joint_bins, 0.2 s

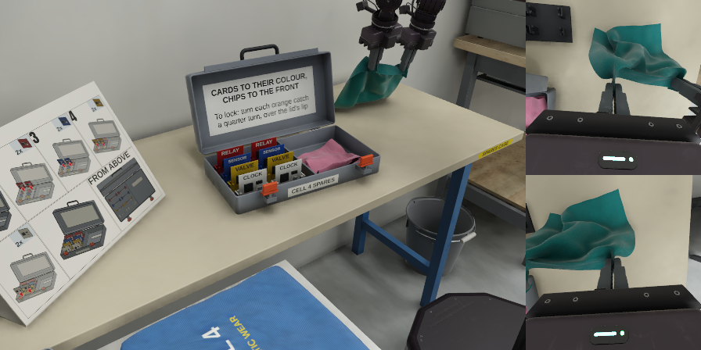R joints 54 11 -55 69 -83 -48 128, 561 -14 146, 21 9 -97, 1 -100 -9, 3. L joints 76 36 -86 91 -73 -19 141, 548 128 180, 23 -9 -97, 0 -100 9, 3. Torso joints 883. Base. Camera -431 1086 638, 73 -43 -53, -51 -86 0

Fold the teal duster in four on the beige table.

143 138 107 144 124 147 150 0 132 130 131 137 122 127 136 3 127 128 128 128
